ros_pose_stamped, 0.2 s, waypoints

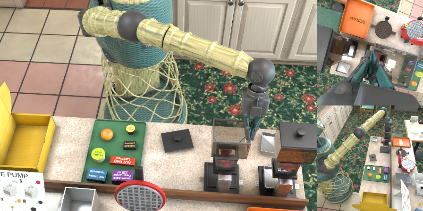R 939 128 378, 32 -17 -93, -42 -91 2, 3. Camera 1559 -380 1555, -57 17 -80, 33 94 -3
pose: {position: {x: 0.9386, y: 0.1276, z: 0.3776}, orientation: {x: 0.959, y: -0.211, z: 0.180, w: 0.051}}
gripper: {position: 0.0027}

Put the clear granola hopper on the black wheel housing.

pose: {position: {x: 0.9383, y: 0.1282, z: 0.3728}, orientation: {x: 0.960, y: -0.210, z: 0.179, w: 0.053}}
gripper: {position: 0.0000}
